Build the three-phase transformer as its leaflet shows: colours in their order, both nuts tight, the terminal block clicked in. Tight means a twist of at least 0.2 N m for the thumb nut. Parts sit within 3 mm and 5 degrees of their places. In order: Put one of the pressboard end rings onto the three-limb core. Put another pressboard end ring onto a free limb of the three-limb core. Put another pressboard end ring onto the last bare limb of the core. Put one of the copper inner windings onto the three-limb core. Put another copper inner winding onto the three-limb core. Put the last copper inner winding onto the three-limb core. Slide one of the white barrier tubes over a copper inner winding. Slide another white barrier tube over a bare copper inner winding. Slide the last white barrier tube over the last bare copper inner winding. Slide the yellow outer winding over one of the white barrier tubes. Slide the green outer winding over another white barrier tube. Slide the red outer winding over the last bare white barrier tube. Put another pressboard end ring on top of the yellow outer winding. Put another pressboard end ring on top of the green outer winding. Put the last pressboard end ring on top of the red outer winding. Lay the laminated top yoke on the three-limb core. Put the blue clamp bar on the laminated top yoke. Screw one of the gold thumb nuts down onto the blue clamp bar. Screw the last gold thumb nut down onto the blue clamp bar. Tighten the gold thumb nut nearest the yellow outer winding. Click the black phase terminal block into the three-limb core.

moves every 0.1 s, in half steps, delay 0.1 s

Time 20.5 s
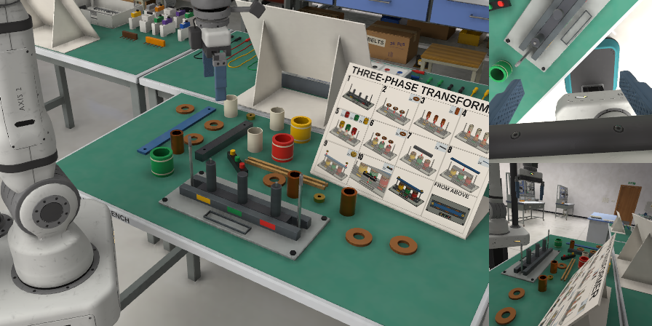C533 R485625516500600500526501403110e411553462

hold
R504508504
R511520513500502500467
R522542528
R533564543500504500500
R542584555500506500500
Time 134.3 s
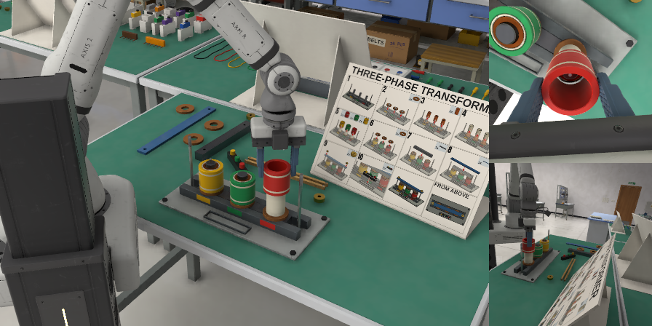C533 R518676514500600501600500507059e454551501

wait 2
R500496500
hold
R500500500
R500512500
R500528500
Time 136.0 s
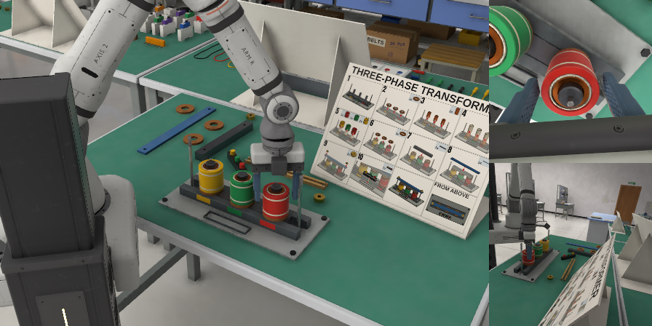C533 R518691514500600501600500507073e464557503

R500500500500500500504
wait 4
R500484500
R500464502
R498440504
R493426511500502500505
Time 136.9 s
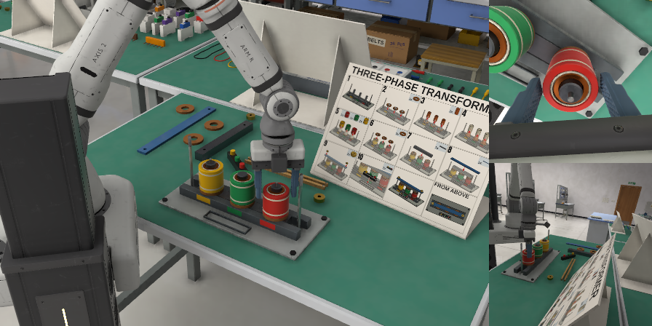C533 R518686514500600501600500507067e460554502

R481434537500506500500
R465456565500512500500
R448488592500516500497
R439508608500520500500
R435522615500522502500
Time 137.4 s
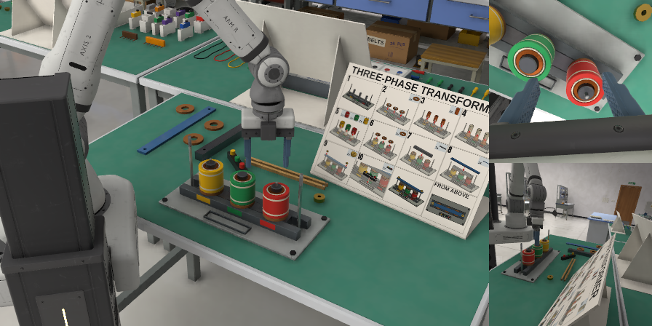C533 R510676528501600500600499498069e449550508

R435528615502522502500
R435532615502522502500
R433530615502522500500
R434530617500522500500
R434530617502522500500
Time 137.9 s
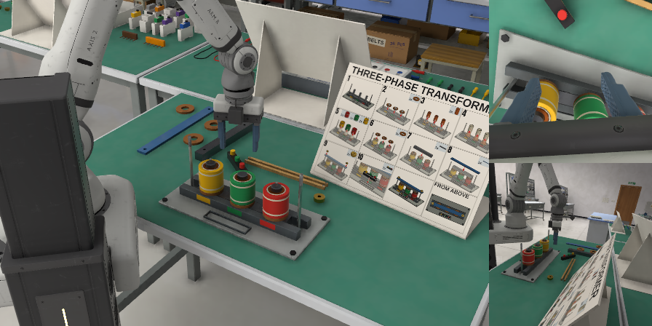C533 R491683560500600500597499477069e446552523

R435530615502522502500
R435530615502522500500
R435530615502522500500
R434530617502522500500
R434530617502522502500
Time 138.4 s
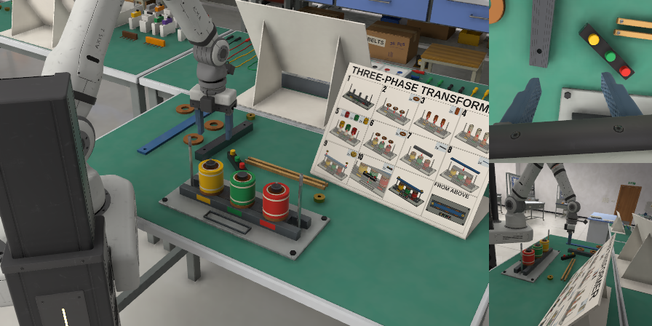C533 R476690586501600500592499461069e443559541

R437534613502520502500
R446538600502518500500
R456540579500516500500
R472536550
R486530525502504502500
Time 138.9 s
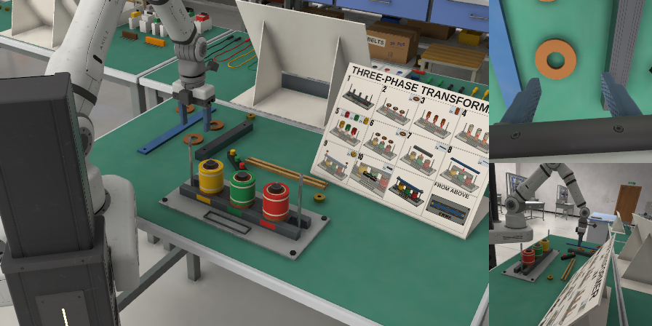C533 R462698610500600499584499446069e439569557

R497518510
hold
hold
R500500498
hold
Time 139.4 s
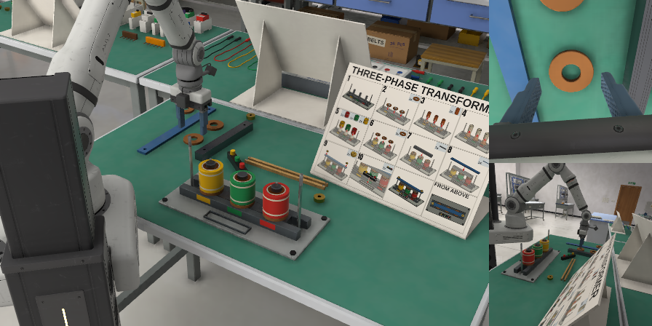C533 R462702612499600500584501446069e439571558

R500504500500500500504
R500510500
R500522500
R502534500
R502534500
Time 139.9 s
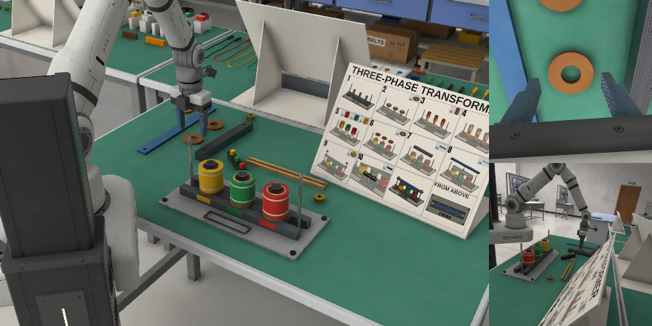C533 R462705612499600500584501446069e440573561

R502526500
R500514500
hold
hold
R500500498500500500475
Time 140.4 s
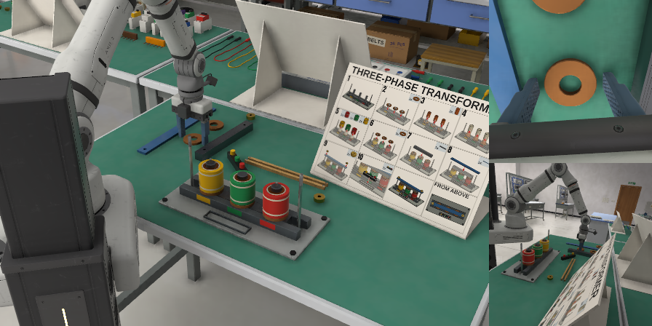C533 R462709612499600500584501446073e441575562

hold
hold
hold
hold
hold
hold
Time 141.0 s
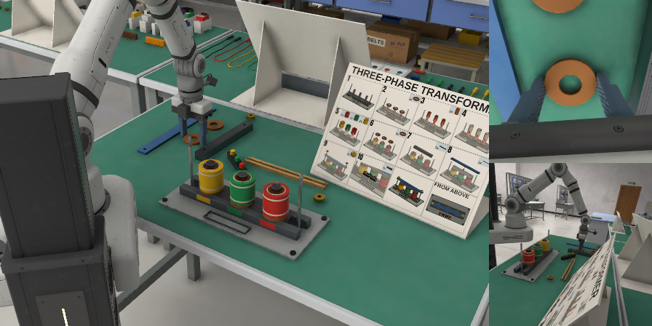C533 R462709612499600500584501446058e441575562

hold
R500482498
R500458494500502500500
R506424476500504500500
R512402455500508500500
R518394429500510500500
R521400407500514500500
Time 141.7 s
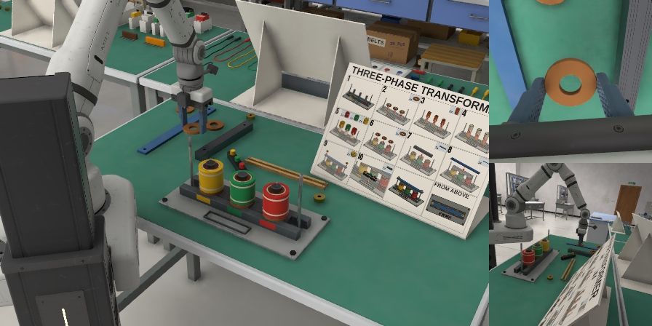C533 R464691604500600501581501442058e438562549

R527412392498516500500
R529420382498518500500
R530430376498520500500
R530438372498520500500
R530442370498520500500
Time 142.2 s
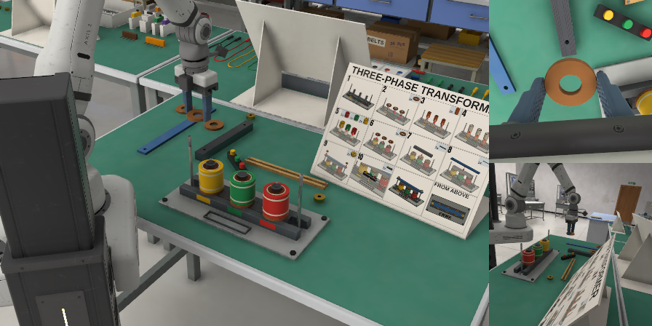C533 R470673578500600501572501431058e432547521

R532448370498520500500
R533458368498520500500
R530474372498520500500
R524506396498516500500
R518538425498512500500
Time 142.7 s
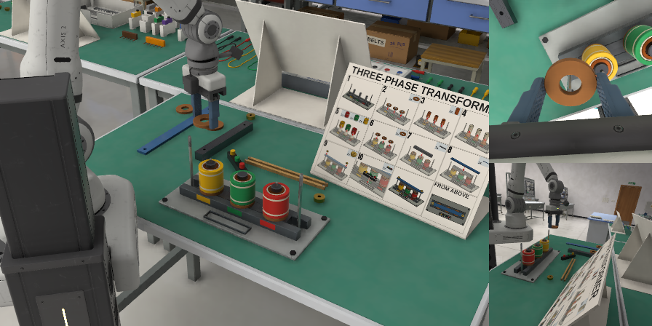C533 R478663546500600502559502419058e423542503

R513572461
R507588485
R502574496
R498550498
R500522500
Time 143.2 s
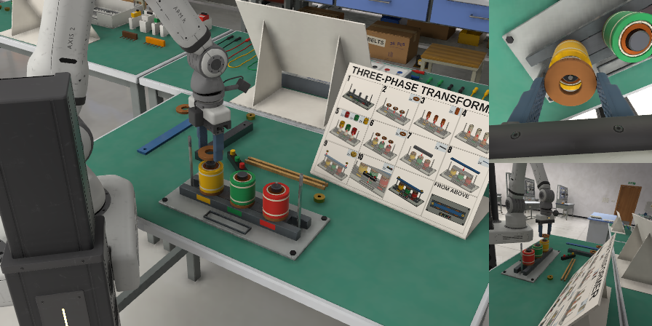C533 R480680538500600501556501417058e436545509

R500508500
hold
hold
hold
R498502500
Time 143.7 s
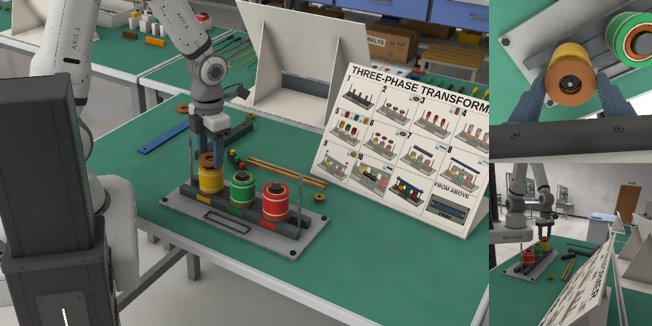C533 R480681538500600501556501417058e437546510

hold
R498506500
R500510500
R500512500
hold
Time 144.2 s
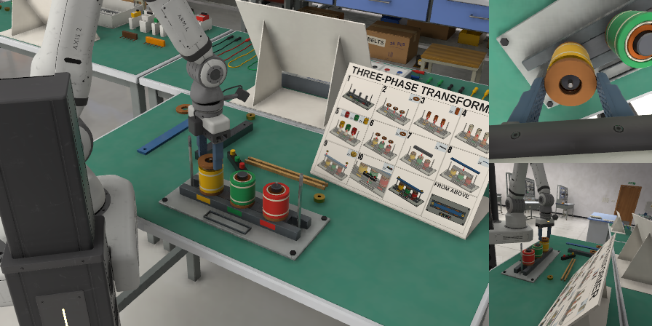C533 R480684538500600501556501417058e438546511

R500502500
hold
hold
R500504500
R500506500500500500514
R500506500500500500508
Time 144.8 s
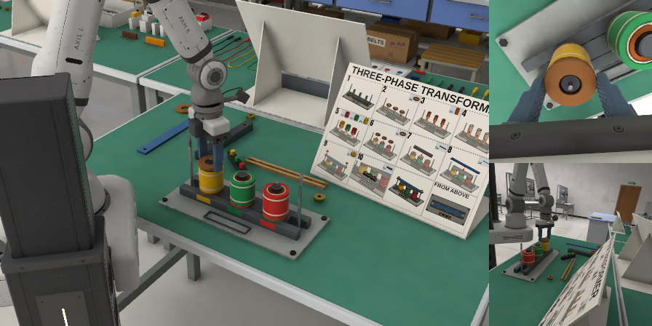C533 R480685538500600501556501417063e439547511

hold
hold
hold
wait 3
R500482500
R500464502
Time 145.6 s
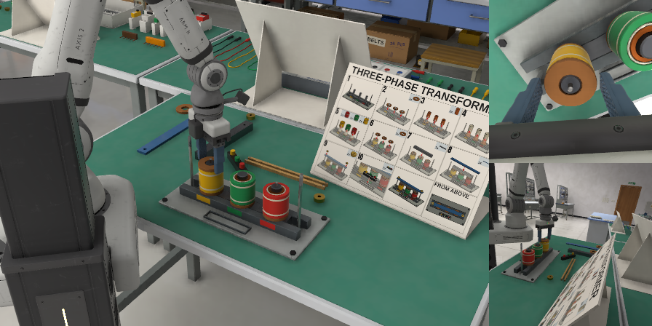C533 R480685538500600501556501417066e438546511

R499448514500502500500
R498450530500506500511
R497470568500512500500
R496498602500518500500
R496522628500522502500
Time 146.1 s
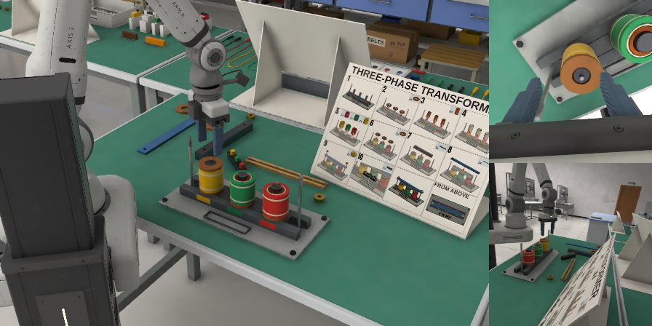C533 R479675550500600501550500413077e433545512

R495532636500524502500
R493536638500526500500
R493538640502526500500
R493538640502526500500
R493538640502524500500
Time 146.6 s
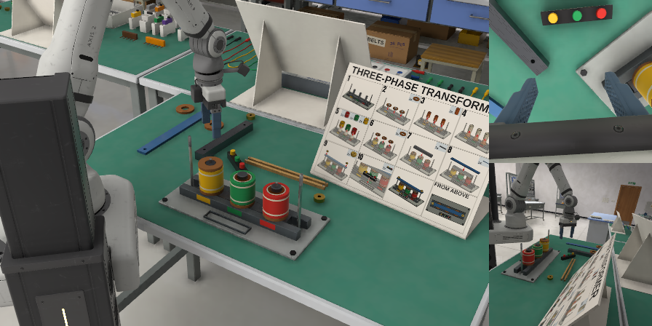C533 R478683581500600500532500405077e441555535

R493536640502524500500
R493538640502524500500
R495538638502526500500
R493540634502524500500
R494542620502522500500
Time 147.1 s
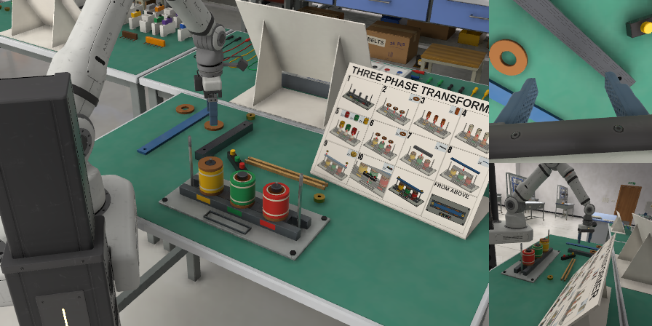C533 R476692616500600500511500401077e444572558

R496546600502518500500
R499542566502512500500
R499534534
R499520510
R500508502
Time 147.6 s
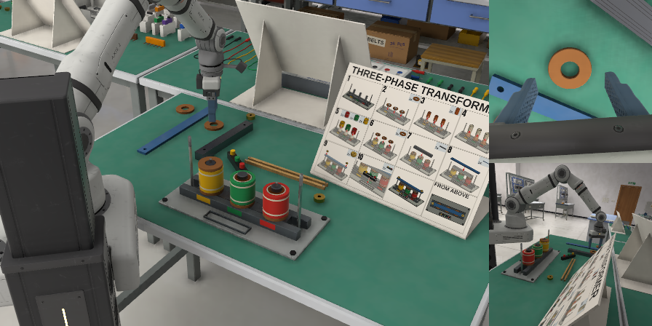C533 R475701634499600500500500400077e445585568

hold
R502498500500502500500
hold
R500500500
hold
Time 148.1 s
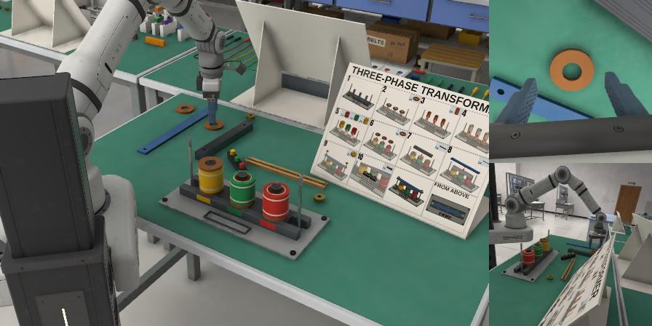C533 R475702634499600500499500400077e445585568

R500504500
R500510498
R502522498
R502534498
R502536498
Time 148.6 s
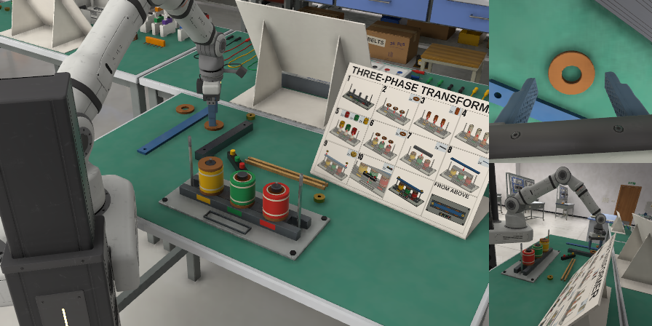C533 R475706634499600500499500400077e446587570

R502526498
R500512498
R500506498
hold
R500500500
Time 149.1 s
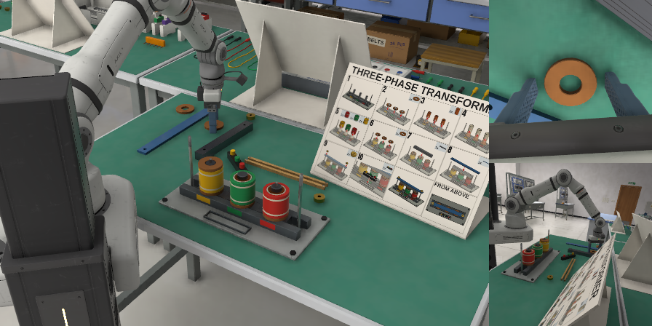C533 R475710634499600500499500400077e447589571

R500498500500500500471
hold
hold
hold
hold
hold
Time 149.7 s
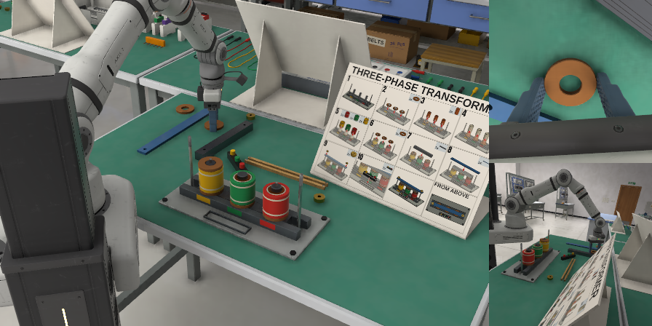C533 R475709634499600500499500400058e447589571

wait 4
R500484496500498500500
R503468488500496500500
R509446461500490500500
R516438429500482500500
R522440397500474500500
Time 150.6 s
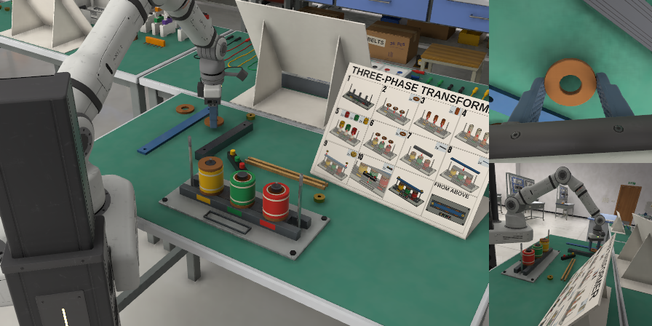C533 R476702629500600500504500400058e446580564

R526452380500468500500
R528460374498466500500
R528464372498466500500
R526464372498466500500
R526466370498466500500
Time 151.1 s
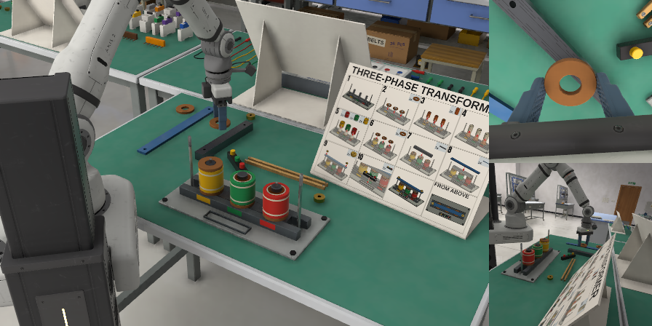C533 R483691599500600501532501405058e447563544

R528464370498466500500
R528466372498466500500
R528464372498466500500
R528466372498466500500
R528464370498466500500
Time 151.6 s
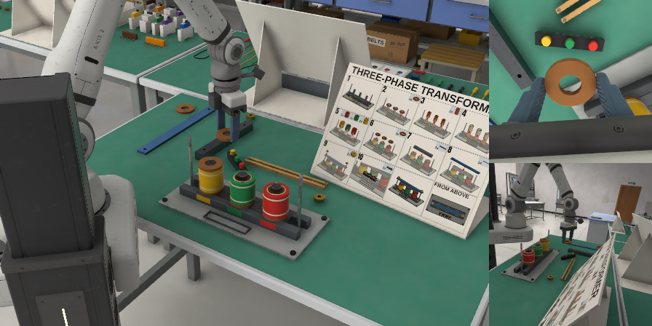C533 R490682567500600501558501419058e445552523

R528466370498466500500
R528470372498466500500
R528480376498466500500
R525500394498472500500
R519522417498478500500
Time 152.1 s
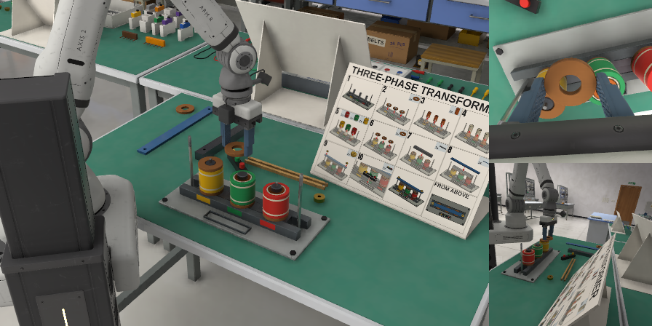C533 R497675535500600501579501439058e442547507

R512532453498488500500
R506532478498494500500
R502518494
hold
hold
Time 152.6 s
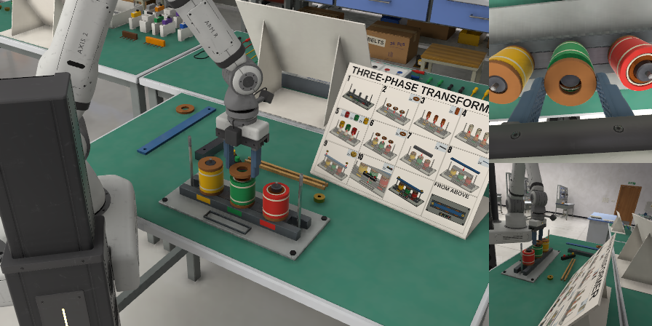C533 R499681526500600500584500446058e447549506

hold
R500502502
hold
R500506502
R500508500
R500512500
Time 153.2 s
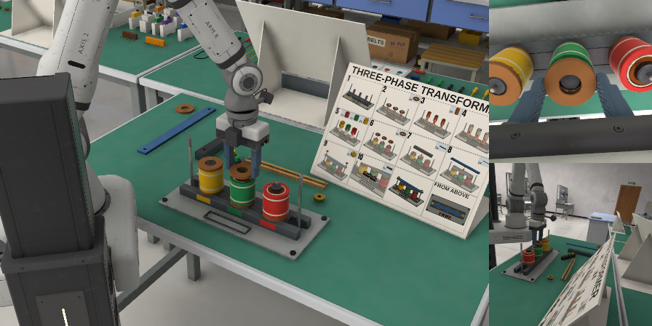C533 R499682526500600500584500446058e448549507

R500510500
hold
hold
hold
R500502500
R500506500500500500514
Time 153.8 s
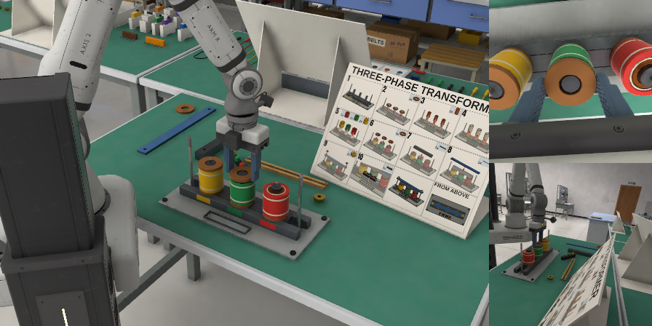C533 R499684526500600500584500446058e449550507

R500506500500500500509
hold
hold
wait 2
R500484502
R497466510500498500511
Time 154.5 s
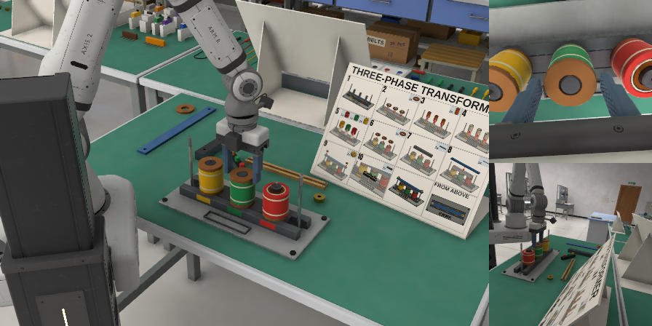C533 R499684526500600500584500446067e449550507

R489448531500492500500
R479446559500484500500
R469460592500476500500
R459484615500470500500
R456506627500468500500
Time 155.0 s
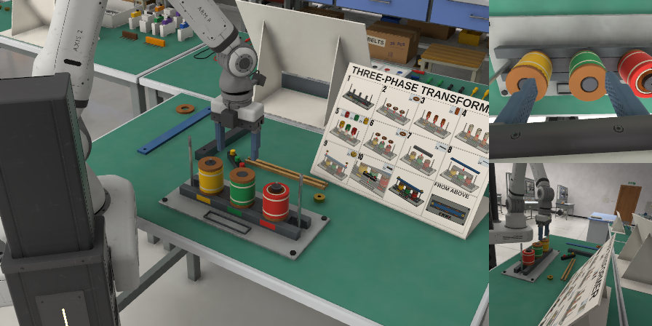C533 R494674540500600500590500457078e439547511

R456518629502468500500
R456526629502468500500
R456530629502468500500
R456532629502466502500
R456530629502466502500
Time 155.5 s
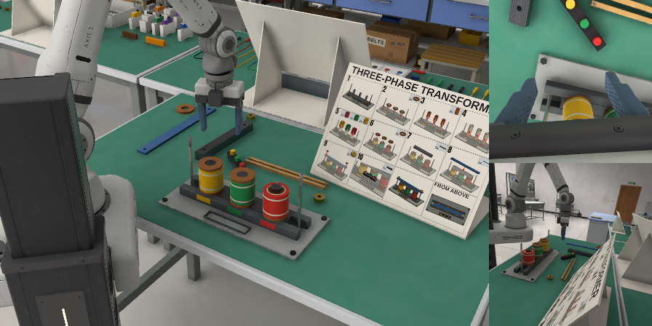C533 R481680575500600499599500486078e441552528

R456530629502468500500
R456530629502468500500
R456532627502468500500
R456532627502466500500
R456532627502466500500
